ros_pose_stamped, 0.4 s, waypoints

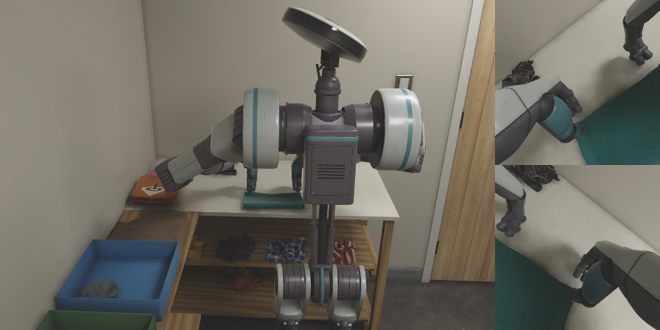R 683 22 848, -30 0 -95, 95 6 -30, 26, tips 21 35 153, 30 81 155, 6 82 154. L 676 239 844, -31 1 -95, -95 8 31, 27, tips 22 -34 153, 30 -81 155, 6 -81 154. Base. Camera -1253 176 1815, 91 4 -41, 4 -100 0
right_pose: {position: {x: 0.6833, y: 0.0222, z: 0.8480}, orientation: {x: -0.676, y: -0.720, z: 0.103, w: 0.113}}
right_gripper: {position: 0.0264}
right_thumb: {thumb_x: 0.0214, thumb_y: 0.0346, thumb_z: 0.1533}
right_index: {index_x: 0.0297, index_y: 0.0811, index_z: 0.1546}
right_middle: {middle_x: 0.0058, middle_y: 0.0817, middle_z: 0.1542}
left_pose: {position: {x: 0.6757, y: 0.2394, z: 0.8443}, orientation: {x: 0.670, y: -0.725, z: -0.111, w: 0.114}}
left_gripper: {position: 0.0267}
left_thumb: {thumb_x: 0.0215, thumb_y: -0.0344, thumb_z: 0.1531}
left_index: {index_x: 0.0304, index_y: -0.0815, index_z: 0.1547}
left_middle: {middle_x: 0.0058, middle_y: -0.0814, middle_z: 0.1543}
base: {forward: 0.0000, left: 0.0000, turn_left: 0.000}

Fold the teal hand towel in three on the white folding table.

right_pose: {position: {x: 0.7002, y: 0.0225, z: 0.8606}, orientation: {x: -0.682, y: -0.724, z: 0.069, w: 0.076}}
right_gripper: {position: 0.0271}
right_thumb: {thumb_x: 0.0213, thumb_y: 0.0345, thumb_z: 0.1532}
right_index: {index_x: 0.0297, index_y: 0.0810, index_z: 0.1546}
right_middle: {middle_x: 0.0058, middle_y: 0.0823, middle_z: 0.1544}
left_pose: {position: {x: 0.6931, y: 0.2393, z: 0.8566}, orientation: {x: 0.676, y: -0.729, z: -0.077, w: 0.079}}
left_gripper: {position: 0.0268}
left_thumb: {thumb_x: 0.0216, thumb_y: -0.0340, thumb_z: 0.1532}
left_index: {index_x: 0.0300, index_y: -0.0822, index_z: 0.1546}
left_middle: {middle_x: 0.0056, middle_y: -0.0828, middle_z: 0.1547}
